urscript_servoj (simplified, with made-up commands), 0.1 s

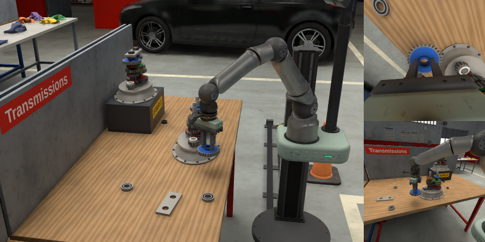R joints 45 32 -2 83 1 65 -14, 442 -410 121, 0 0 -100, -54 -84 0, 32. Torso joints 430. Camera 1920 -252 863, -91 -16 -39, -17 99 -2
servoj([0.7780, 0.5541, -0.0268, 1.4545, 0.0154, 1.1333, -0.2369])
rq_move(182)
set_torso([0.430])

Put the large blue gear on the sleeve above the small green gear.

servoj([0.8182, 0.4984, -0.0369, 1.4130, 0.0176, 1.2299, -0.2850])
rq_move(205)
